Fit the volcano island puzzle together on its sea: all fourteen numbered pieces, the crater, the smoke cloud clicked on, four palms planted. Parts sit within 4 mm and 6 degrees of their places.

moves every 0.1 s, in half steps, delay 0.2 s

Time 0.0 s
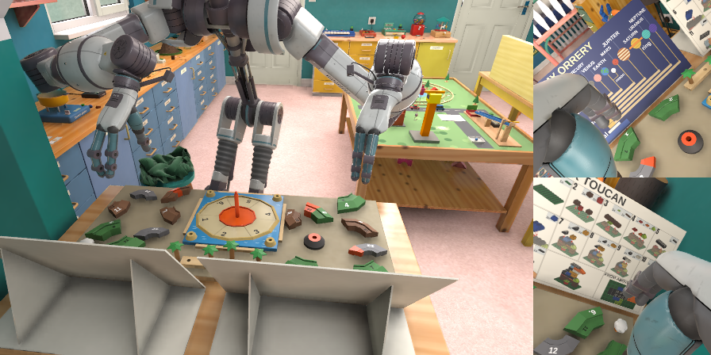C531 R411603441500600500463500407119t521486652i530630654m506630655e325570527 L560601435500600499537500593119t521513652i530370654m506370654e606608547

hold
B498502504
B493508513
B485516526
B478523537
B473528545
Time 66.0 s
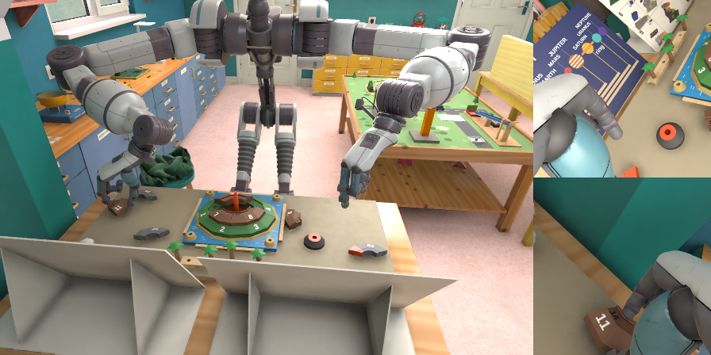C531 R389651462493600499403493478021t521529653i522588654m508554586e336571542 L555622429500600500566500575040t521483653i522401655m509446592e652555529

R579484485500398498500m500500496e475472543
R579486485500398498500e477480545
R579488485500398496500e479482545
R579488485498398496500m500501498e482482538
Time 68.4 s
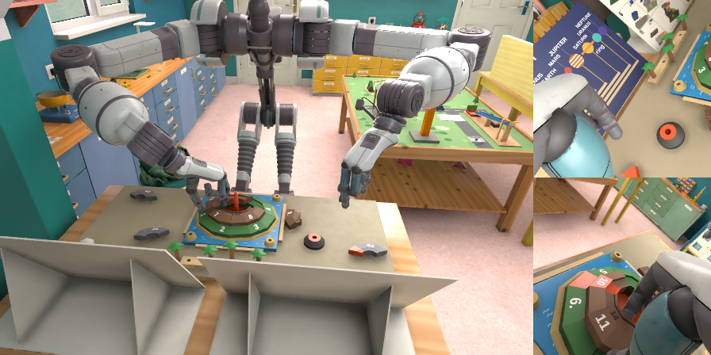C531 R461644448507600501596493527022t521529653i522588654m508555579e357566513 L555622429500600500566500575040t521483653i522401655m509446592e652555529

R504504498502504500500
R508506495504504500500
R509508495
R508506497
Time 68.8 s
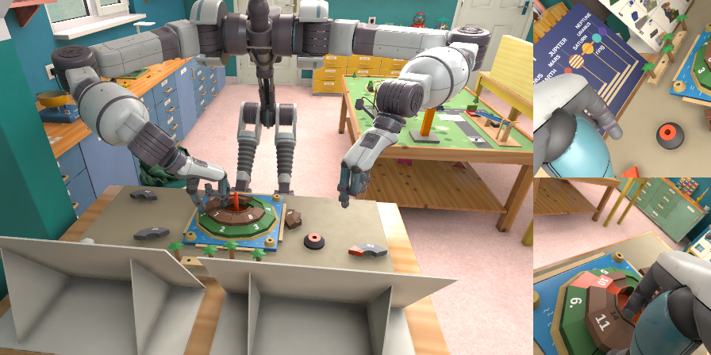C531 R461644448506600501596493526022t521529653i522588654m508555579e357566512 L555621429500600500566500575040t521483653i522401655m509446592e652555529

R504506500
R500504502t502509498i501491498
Rt500503500i500497500
Rt500499500i500501500
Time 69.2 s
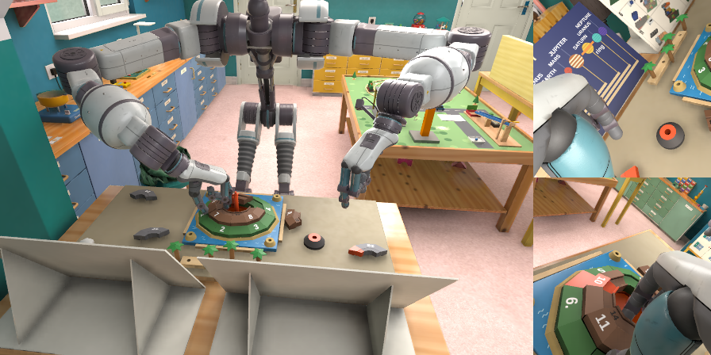C531 R463645447507600503596493526022t521529653i522588654m508555579e359567511 L555622429500600500566500575040t521483653i522401655m509446592e652555529

hold
Ri500501500
R500498500t500499500
Rt500497500i500503500
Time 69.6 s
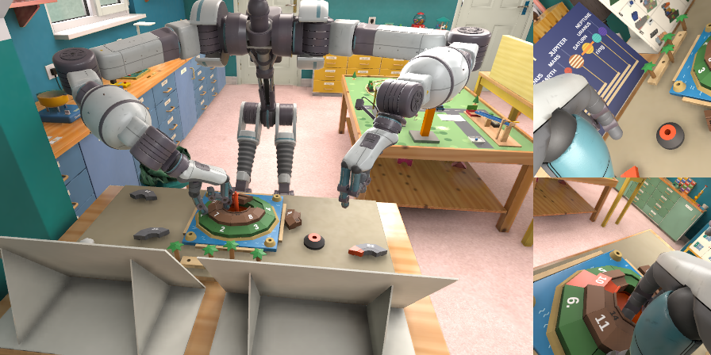C531 R463646447507600502596493526025t521527653i522590655m508555579e358568511 L555622429500600500566500575040t521483653i522401655m509446592e652555529

Rt500496500
Rm500499503
R500498500m500500507 L494504503498502498500t500496500i500503500
R500490500m500498509 L481512508498506496500t500495500i500505500
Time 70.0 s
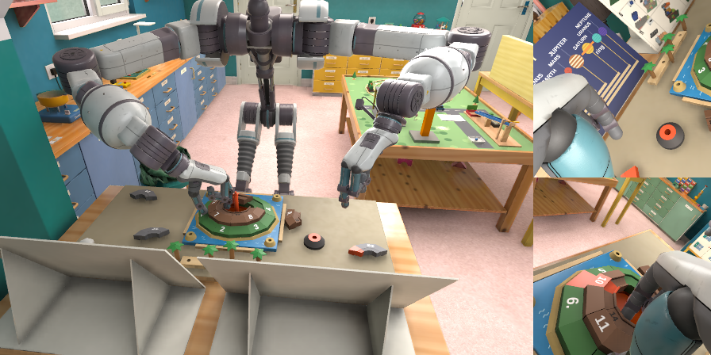C531 R463645447507600502596493526028t521525653i522592655m508555579e358567511 L555622429500600500566500575040t521483653i522401655m509446592e652555529

R498478498m500499509e498482500 L460524519495514494500t500495500i500505500
R496462498500498500500m500500507 L437536527491522491500t500496500i500505500
R477460490498478502500t500504500i500497500m500501505 L414548538489530489500t500496500
R441470478498444504500t500505500i500496500e525490475 L398560545487538487500t500498500i500504500
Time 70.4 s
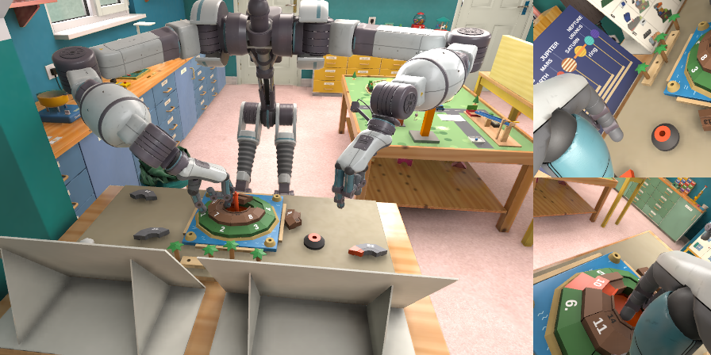C531 R463643447507600502596493526029t521523653i522593655m508553588e358566511 L551624431502600498570500572033t521479653i522405655m509446592e651556527

R414488467498420504500i500496500e544492459 L396560546485538488500t501494499i501508499m500500498
R407506464497412506500t500499500i500499500e551496454 L406556541485534490500t500499500i500500499m499500501
R405518464497410506500t500503500i500497500m500500499e553496456 L427542532487528493500i500498500e469516459
R404522466495408507500t500501500i500499500m500501500e550494460 L452528523492520497500e477508472
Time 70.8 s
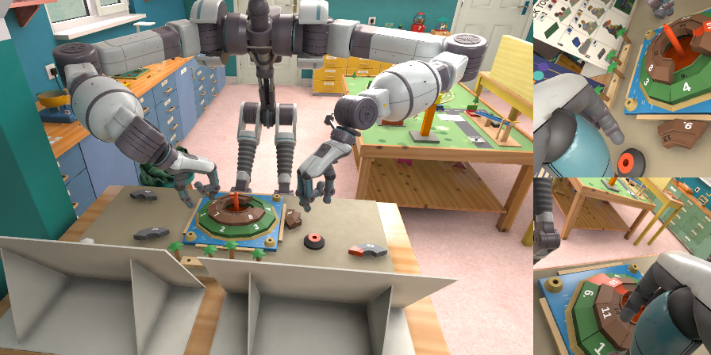C531 R451637443504600502582495557024t521528653i522589655m508554593e362563507 L531636439509599486585499552026t521475653i522411655m509446592e645560517

R410520470495414507500e541492469 L473512513496510498500
R420518473495426507500t500505499i500494499m500500499e530490477
R439516479496442504500t500501500i500499500m500499500e519492486 L498502502
R456510485496458504500t500502500i500498500e509494493
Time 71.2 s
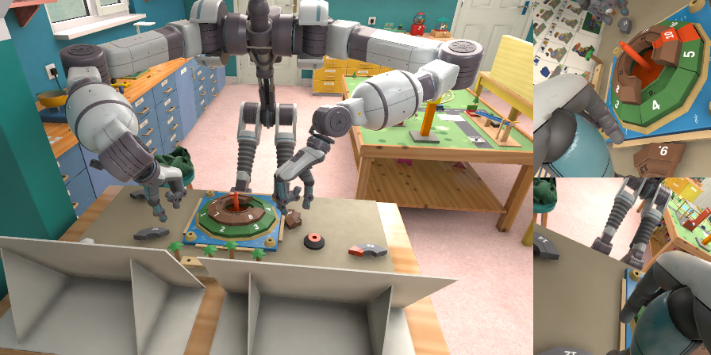C531 R431641436502600499531500595022t521529653i522588655m509555593e371563500 L519642444511597478592498539027t521475653i522409655m508446593e639562510

R475508491498476504500t500499501i500501501m500500501e508494495
R490504497498490504500t500499500e504496498
hold
hold
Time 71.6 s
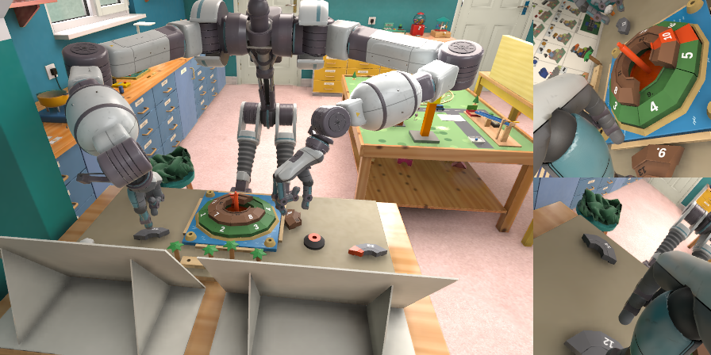C531 R422643433501600498499502600019t522531653i522586655m509554593e373561499 L519642444511597478592499538027t521475653i522409655m508446593e639563510

R500502500500500500500
L500504500
L500508500
L502516500500502500500
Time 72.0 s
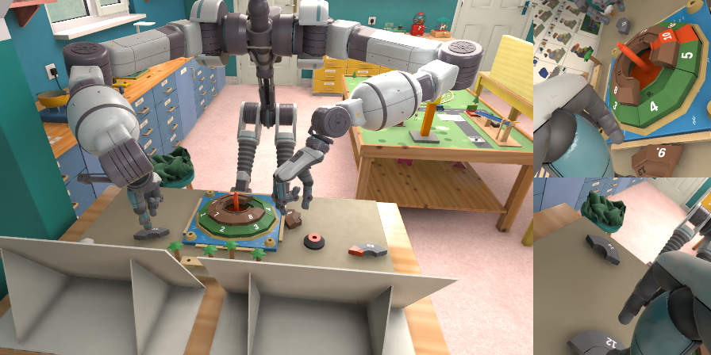C531 R421643433500600497498503600020t521530653i523586655m509554593e373561498 L519642444511597478592499539027t521475653i522409655m508446593e639563510

L502524498
L500530500
L500530500498500502500
L500524500
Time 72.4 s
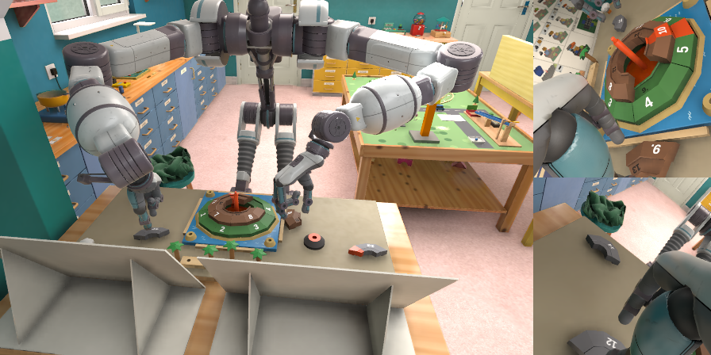C531 R421643433500600497498503600020t521530653i523586655m509554593e373561498 L519647444511597478593498538027t521475653i522409655m508446593e639564509

L500518500
L500510500
L504504502
L509500505500498500500
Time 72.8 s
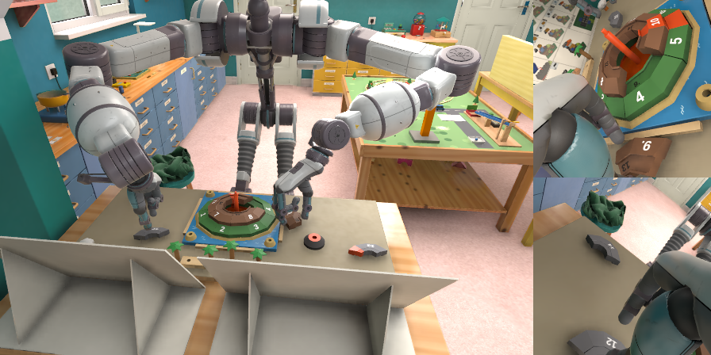C531 R421643433500600497498503600020t521530653i523586655m509554593e373561498 L519651444510597478593500538027t521475653i522409655m508446593e639567509

L511500509500494500500
L511500511500488500500i499500500
L514500515500482500500
L514500517500478500500
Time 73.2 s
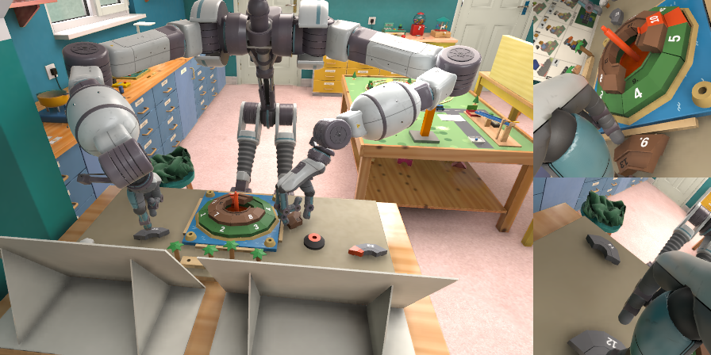C531 R421643433500600497498503600020t521530653i523586655m509554593e373561498 L521651445510597478591500541027t521475653i522409655m508446593e640567511

L512500515500480500500
L509502511500484498500
L505500508500488498500
L500500504500492500500
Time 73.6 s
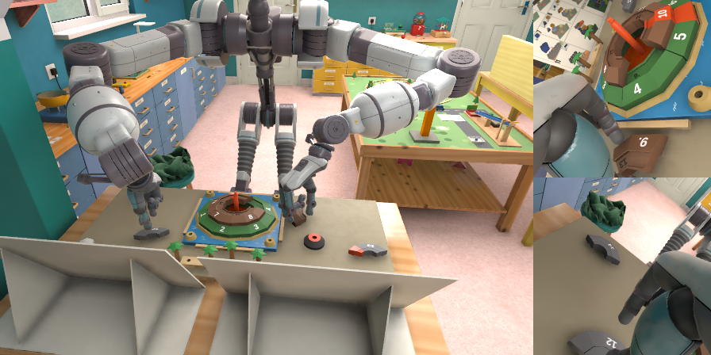C531 R421643433500600497498503600020t521530653i523586655m509554593e373561498 L524652448513597480584500554027t521475653i522409655m508446593e642569514

L496500498e497494494
L496500496
hold
hold
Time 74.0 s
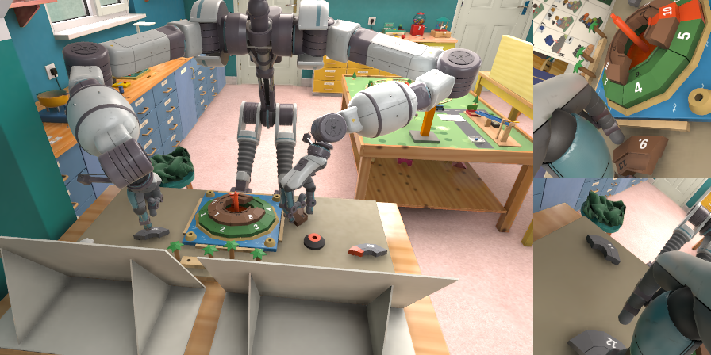C531 R421643433500600497498503600020t521530653i523586655m509554593e373561498 L524651449514597480582500558027t521475653i522409655m508446593e642570514

hold
L500504498
L498506496502498500500
L498508496
L500508496500500498500t500498500i500502500
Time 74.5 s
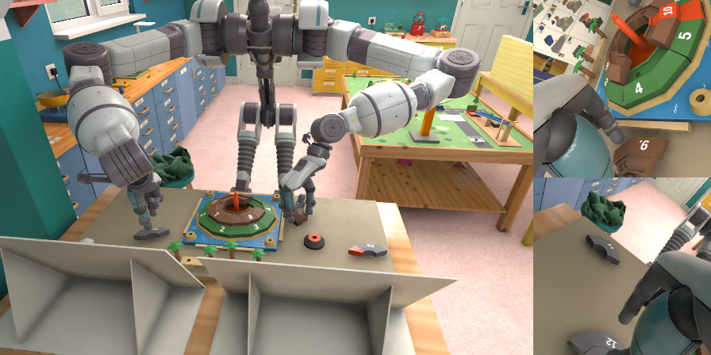C531 R421643433500600497498503600020t521530653i523586655m509554593e373561498 L524652449514597480582500558027t521475653i522409655m508446593e641570514

Lt500495500i501506500
L500504500t500495500
Lt500496500i501506500
Lt500499500i500502500
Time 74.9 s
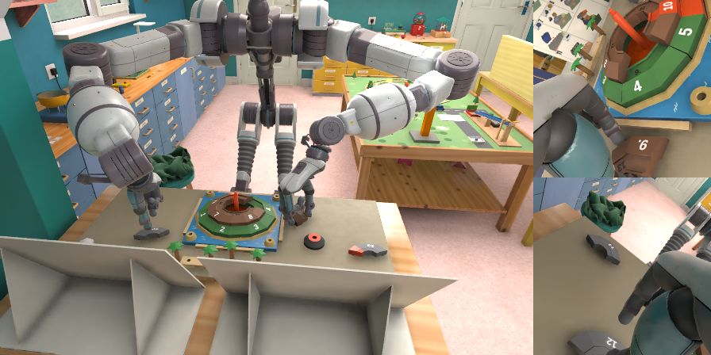C531 R421643433500600497498503600020t521530653i523586655m509554593e373561498 L523653448515597481581499558022t521472653i522412655m508446593e640570512

Lt501494499i501507499m500500498
Lt501489497i501511497m501501496
L500500502t501488497i501513497
L500494502t501487497i502514497m500500496
L500484500500504500500i502513497m500500496
L492474503500524500500m500500496
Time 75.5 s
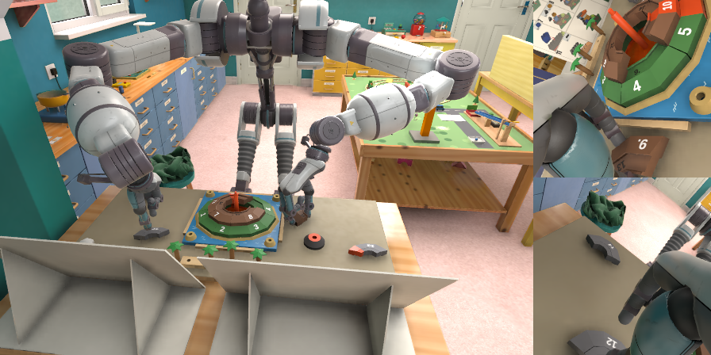C531 R421643433500600497498503600020t521530653i523586655m509554593e373561498 L523654448515597481582499558019t522470653i523415655m509446590e640570513

L483468506500546500500m500500496
L479472508500560500500
L477478509502564500500m500500496e490454481
L479482506502564502500e483456476
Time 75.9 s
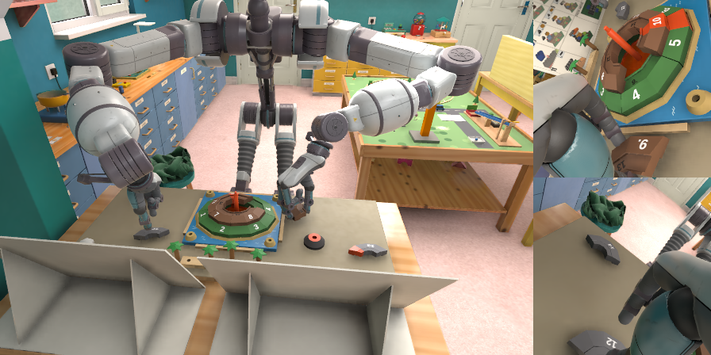C531 R421643433500600497498503600020t521530653i523586655m509554593e373561498 L521648449511597477593498538019t522470653i523415655m509446584e641565512

L478482504502560502500m500499497e481468474
L478484504502560500500e477482470
L477484507502564500500e472492467
L475482507500566500500m500499498e466506464
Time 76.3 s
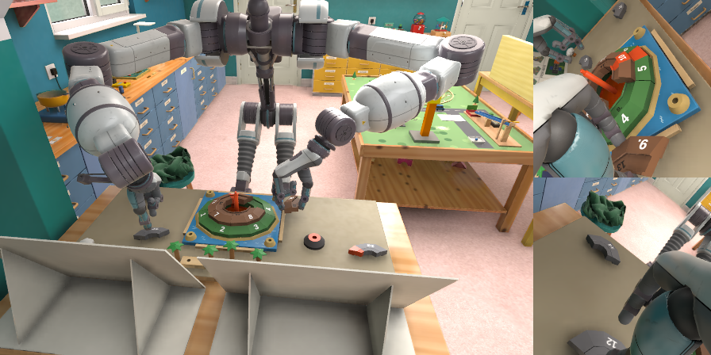C531 R421643433500600497498503600020t521530653i523586655m509554593e373561498 L516644451500597475600498493019t522470653i523415655m509446580e637558507

L473484507502576500500e457514454
L467482508502590500500e437514439
L463480508502598500500e420512428
L461480508502602498500e407508424
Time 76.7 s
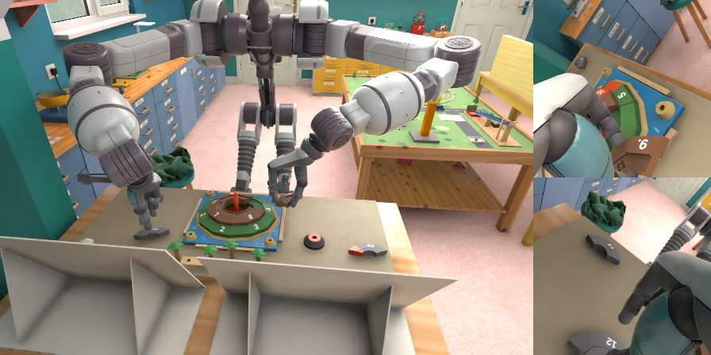C531 R421643433500600497498503600020t521530653i523586655m509554593e373561498 L511641452490597477587497451020t522470653i523415655m509444578e632559501

L461484508502602498500e393502421
L459486509500602498500e385496424
L459490509500600498500e384494432
L459496509500600496500e381494439
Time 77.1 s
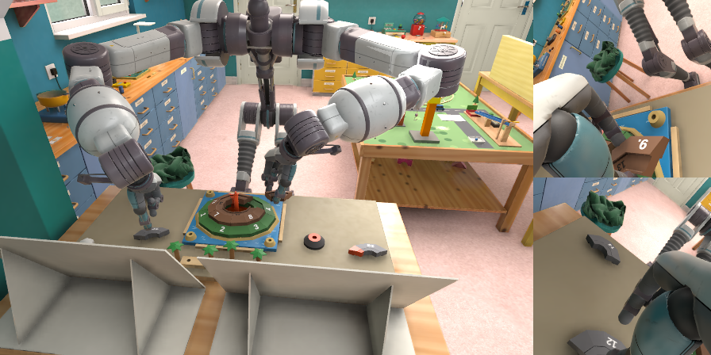C531 R421643433500600497498503600020t521530653i523586655m509554593e373561498 L502637455476597492522498403020t522470653i523415655m509444578e608561483

L460508506500594496500e386496448
L464522506500584496500e399502461
L474530505500560498500e425510474
L484534504500534498500e456512487
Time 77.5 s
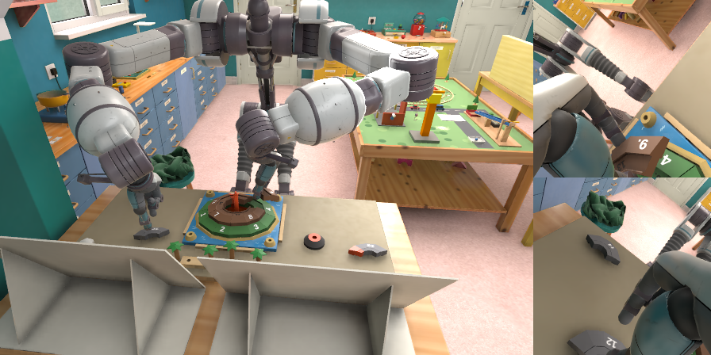C531 R421643433500600497498503600020t521530653i523586655m509554593e373561498 L495637457476597507461497408020t522470653i523415655m509444578e591560474

L494528503498514498500
L498512500
hold
hold
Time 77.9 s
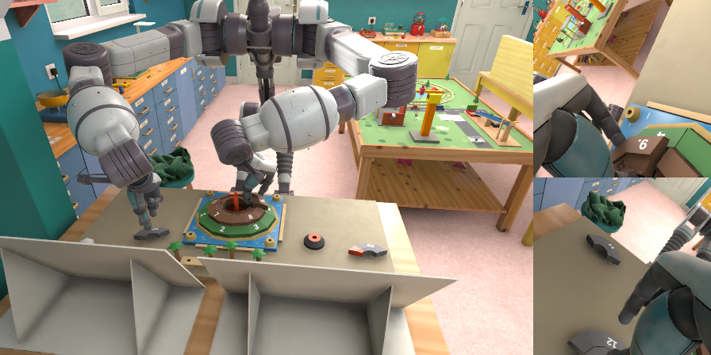C531 R421643433500600497498503600020t521530653i523586655m509554593e373561498 L491643458480597514435498424020t522470653i523415655m509444578e580562471

hold
R500508500 L496502498
R502520500 L492504499500500498500
R502536500500498500500 L490506499
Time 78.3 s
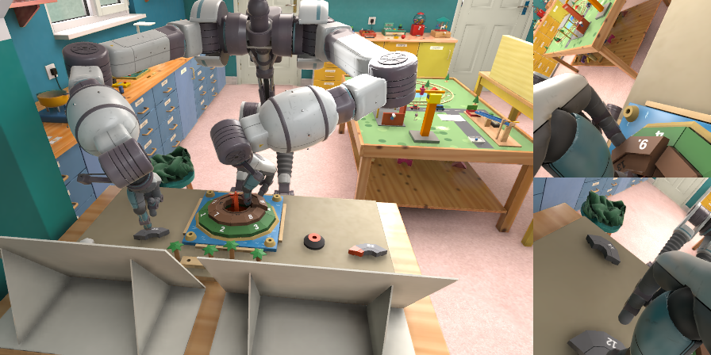C531 R421643433500600497498503600020t521530653i523586655m509554593e373561498 L491643458480597513435497424020t522470653i523415655m509444578e580562471

R502546500 L494506497
R500540500 L498506498
R500526500t500501500i500496499 L500506500t501490498i501510498
R500512500500500500500t500504500i501493499 Lt500497500i500503500
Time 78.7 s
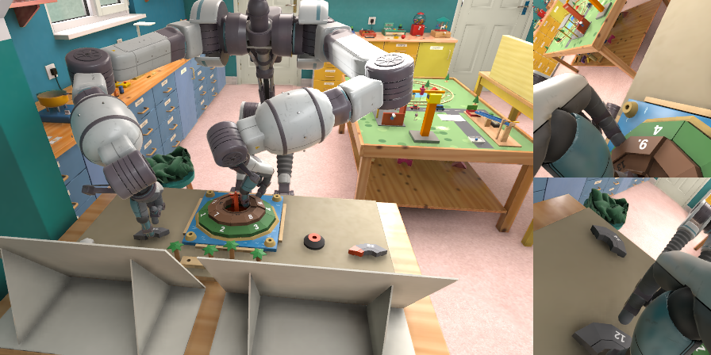C531 R422651433500600497497503600020t521530653i523586655m509554593e375565498 L489645458481597513435498424020t522470653i523415655m509444578e578563470

Re504496498 Lt500501500i500499500
Rt500504500i500496500
R500500500t500501500i499500500 Lt500501500
Rt500506499i500495499m500500498 Li500499500
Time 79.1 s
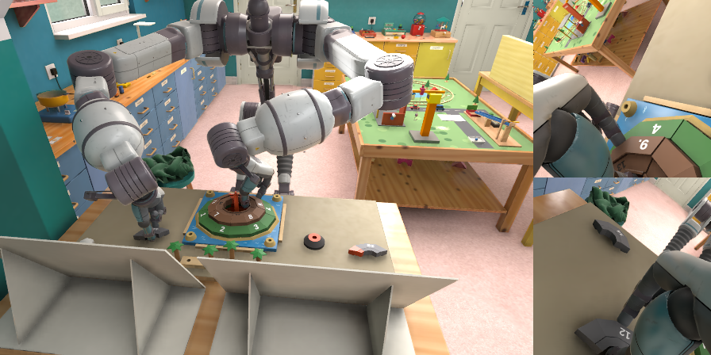C531 R422654433500600497497503600015t521532653i523581654m509554593e376567498 L489645458481597513435498424022t521471653i522414655m509444578e578564470

Rt501510497i502490497m500499496 Lt500503500i500497500
Rt501511497i502489497 Li500497500
Rt501512497i502488497m500500496 Li499497500m500501502
R500498500m500500496 L500498500m500501507
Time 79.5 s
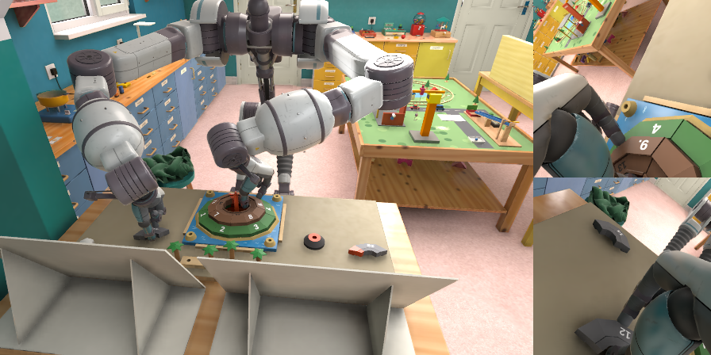C531 R422654433500600497497503600012t522534653i523580654m509554590e376567498 L489645458481597513435498424025t521473653i522411655m509444578e578564470

R500492500m500500496 L500492500m500499508
R502484500500504500500m500500496 L500484500m500500508
R518472502498526500500 L508468495m500500507
R537460504494554501500m500500496e477488515 L521456488500496498500t500499500i500502500m500501506e523472504
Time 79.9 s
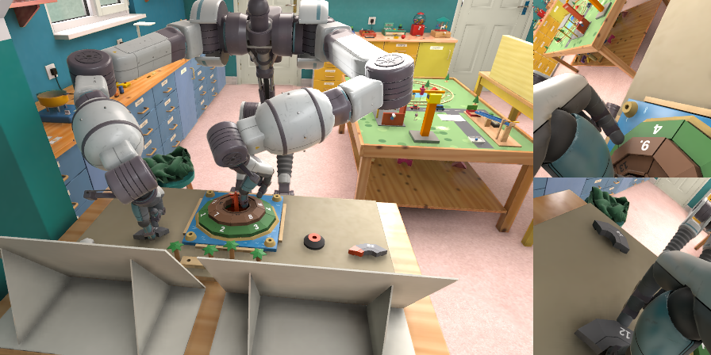C531 R422653433500600497497503600012t521534653i524579654m509554585e376566498 L489644458481597513435498424027t521475653i522409655m509445586e578563470

R555454506490578503500e464484522 L557460470498486496500e546468513
R567454509490594503500e457484529 L595478453495478492500t501496500i501505499m500500501e569476523
R573458508490602503500m500501498e453484533 L616492441495474492500t500499500i500502500m500500501e576486528
R573460506491602505500e455478533 L616502439495472492500t500501500e572492530
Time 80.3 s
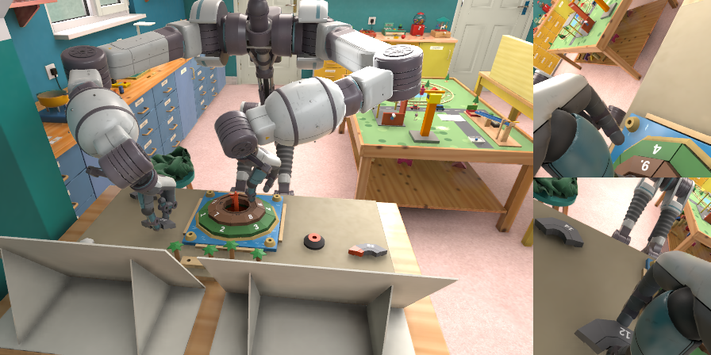C531 R430645433495600493540509591012t521534653i524579654m509554581e371564500 L498637453482598510440498420025t521474653i522411655m509446592e583558471

R569464504492598505500e463474528 L610510441495474491500t500496500i500504500m500500499e559496528
R565466505494594505500m500501499e472470523 L604512444495476491500t500500501i500501500m499500500e553498524
R561470503496588504500e482464516 L597512449495478491500t500499500i500501500e543498521
R557474504499582506500e491460507 L593512451495478491500i500498500m500500501e534500518
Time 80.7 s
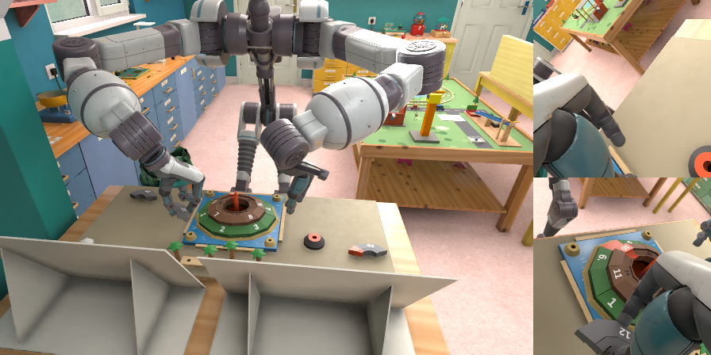C531 R445637434484598494590517541013t521534653i524579654m509555579e363559506 L522637440486599504457498410021t521471653i522414655m509446592e598556477

R557474502499578506500e500454500 L591512450497478490500t500499500e528500517
R555478502499576506500e511450495 L595514449497478492500e523502511
R552478500501574506500 L595512449497478492500e524500515
R550482500503572506500 L587512454497480490500e515504510
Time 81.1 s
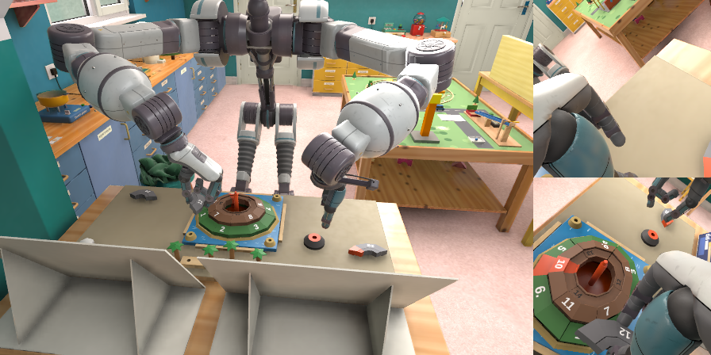C531 R456631436477597505596523483013t521534653i524579654m509555579e362550507 L543640429492600500473498404021t521471653i523413655m509446593e606557481

R550486500503572506500 L574510460497482492500e509504505
R550490500503576506500 L561508465497486494500e504504502
R550498500505578506500 L544506475497490494500e502502502
R550502500507580505500 L528504483497494494500
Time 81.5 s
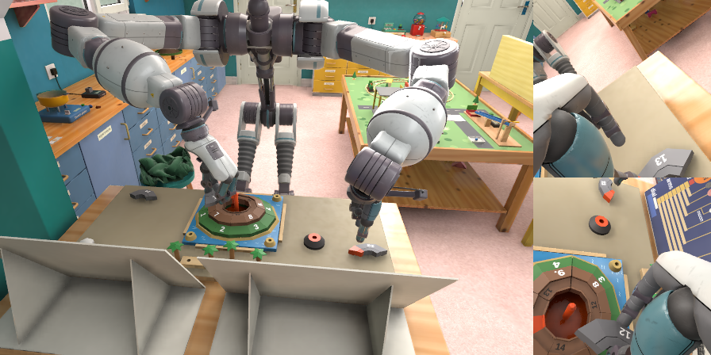C531 R467627436479596519572528436013t521534653i524579654m509555579e368539504 L561642420497600498487498401021t522471653i523413655m509446593e610557483

R546522501507576505500 L515502492498496496500
R542544501506566503500 L506502497
R526548501504544502500 L500500500500500500500
R512540501500520500500
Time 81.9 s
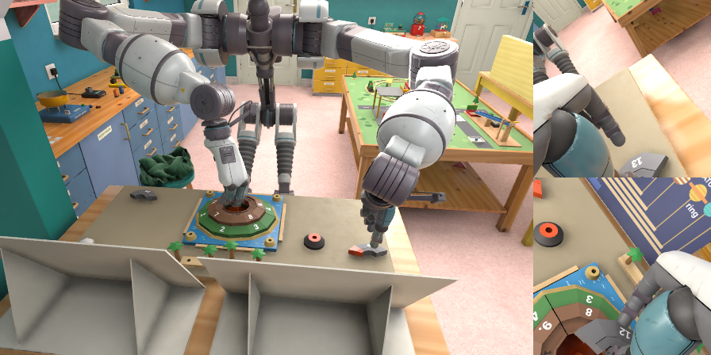C531 R478630437491594533526534410013t521534653i524579654m509555579e379533497 L567643417500600497491497400021t522471653i523413655m509446593e610558484

R502522500500506500500
R500508502
hold
hold
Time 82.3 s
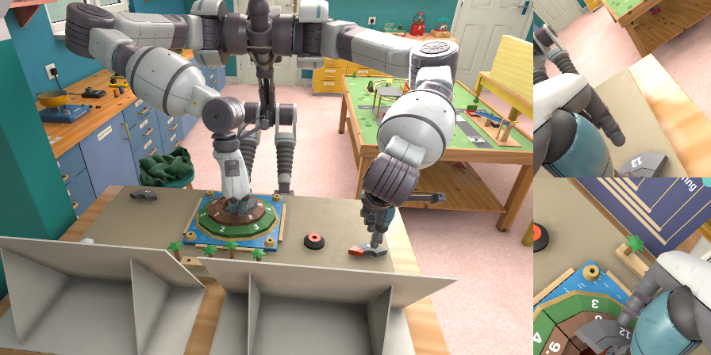C531 R481637437496593536512536407013t521534653i524579654m509555579e384537493 L566643416500600497491497400021t522471653i523413655m509446593e610558484

R498502504496500502500
R497504508492502503500
R497506508
R497508506t502512498
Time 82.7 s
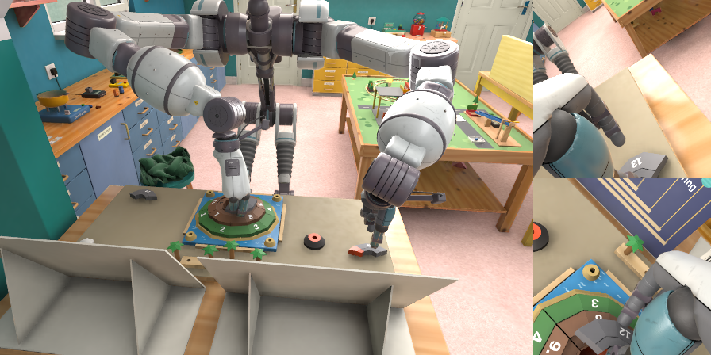C531 R481637437495594534511534407013t521534653i524579654m509555579e384536493 L567643416500600497491497400021t522471653i523413655m509446593e610558484

R498510502
R500508500e506496497
R500504500e506494497
hold
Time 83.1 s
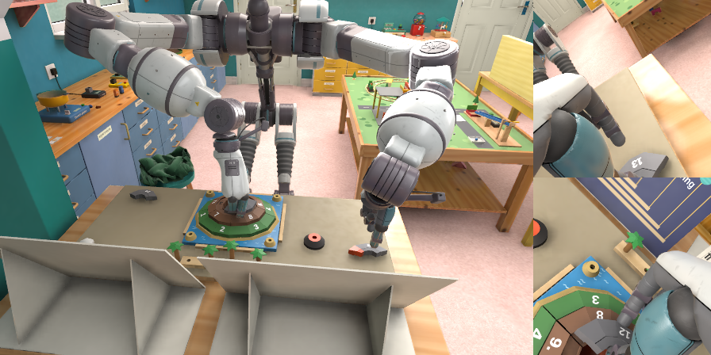C531 R480639438495594532511533406013t522534653i524580654m509555579e383537494 L567643417500600497491497400021t522471653i523413655m509446593e610558484

L500500500
R500500500
Rt502509498i501491498 L500502500
R500502500t500503499i500497499 L500510500
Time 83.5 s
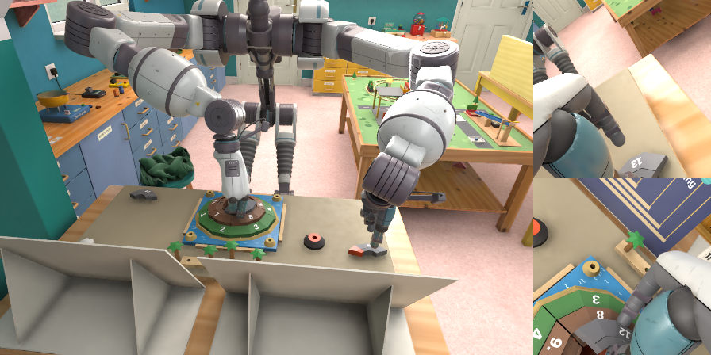C531 R480639438495594532511533406013t522534653i524580654m509555579e384536494 L567643416500600497491497400021t522471653i523413655m509446593e610558484

R500502500t500499500i500501500 L500520500
L500534500
Ri500501500 L500544500500502500500
Rt500499500i500501500 L500540500e494514499
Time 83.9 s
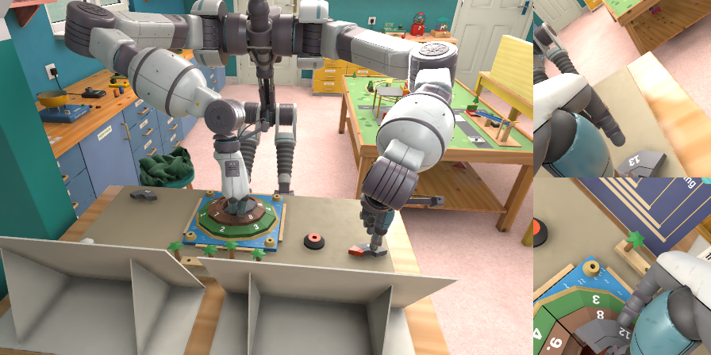C531 R480639438495594532511533406015t522533653i523581655m509555579e384536494 L567646417500600497491497400021t522471653i523413655m509446593e610559483

Rt500497500i500503500 L500528500t500497500i500502500e494506497
Rt500496500i499505500 L500512500t500494500i500505500
Rt500495500i499505500
Ri500502500 L500500500t500495500i501505500
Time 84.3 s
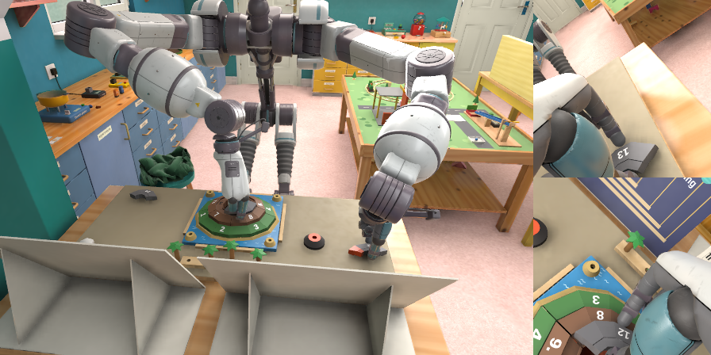C531 R480640438495594532511533406017t522532653i523583654m509555579e384536493 L567653417500600497490497400019t522469653i523414655m509446593e608562483

Rt500495500 Lt500498499i500502499
Rt500495500i500499500 Lt500495498i501506498m500500498
Ri500499500 Lt500490497i501510497m500501496
Lt501489498i502511498
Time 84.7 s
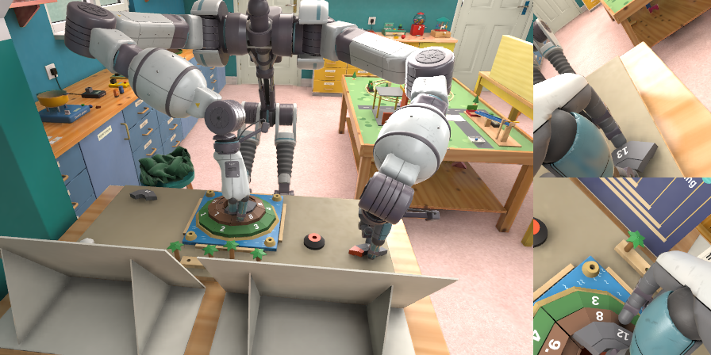C531 R480640438495594532511533406021t522529653i523586654m509555579e384536493 L567654417500600497490497401014t522466653i523417655m509446593e608563483

L500498500t501489498m500500496
R500492500t499496501 L500492500m500500496
R500482500 L494484503t501489497i501511497m500500496
R498462502 L470474517496506500500i501512497m500500496
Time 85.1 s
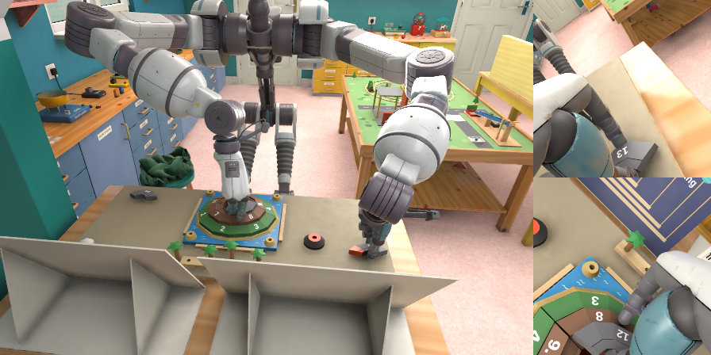C531 R480640438495594533511533406021t522529653i523585654m509555579e384536493 L567654417500600497490497401012t522465653i523418655m509446588e608563483

R489446507498500500500t499496500i500502500m500499504 L441466533494514501500m500500496
R458434523494500501500t499498500m500500507e452460538 L415464548492520503500m500500496e504474500
R422438541490498499500t499501500i499502500m500500507e420460563 L398468556490524503500m500500497e500472500
R397464554486498498500t500503500m500500508e395478584 L388472561488526503500e491478495
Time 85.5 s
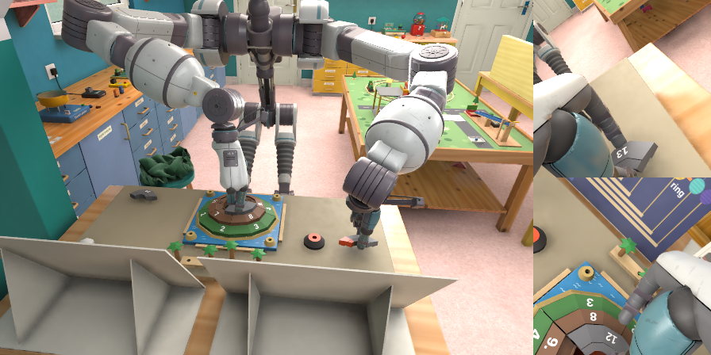C531 R479631439495595531511532406025t522525653i523586654m509555581e382533495 L558648421499600494484494402012t522465653i523418655m509446582e610560484

R386492559483498496500m500500507e386502595 L386474561489526505500m500499498e485484490
R384516561486498498500i500501500m500499504e387520603 L388478561491526505500e474486485
R386524559486498498500m500500502e392530611 L390480559491526505500e468488481
R388532559486498498500m500500502e398540618 L390480559491526507500e464490480
